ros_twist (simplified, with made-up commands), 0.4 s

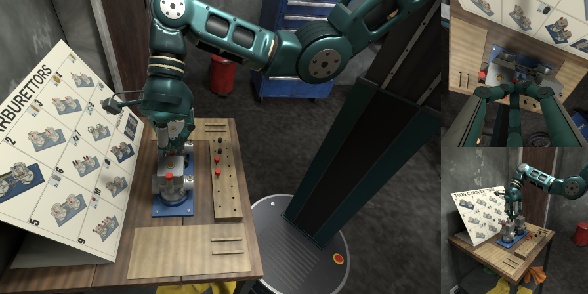R 465 -272 152, 0 -1 -100, -76 -65 1, 0, tips 0 -8 152, 7 4 151, -7 4 152. Base. Camera 657 40 520, -52 -46 -72, -72 69 8

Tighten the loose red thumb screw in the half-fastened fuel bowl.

twist: {linear: {x: -0.001, y: 0.000, z: -0.032}, angular: {x: 0.00, y: -0.01, z: 0.89}}
gripper: {position: 0.000}
thumb: {thumb_x: 0.000, thumb_y: 0.000, thumb_z: 0.000}
index: {index_x: 0.000, index_y: 0.000, index_z: 0.000}
middle: {middle_x: 0.003, middle_y: -0.001, middle_z: 0.000}
cmd_vel: {linear: {x: 0.000, y: 0.000}, angular: {z: 0.000}}
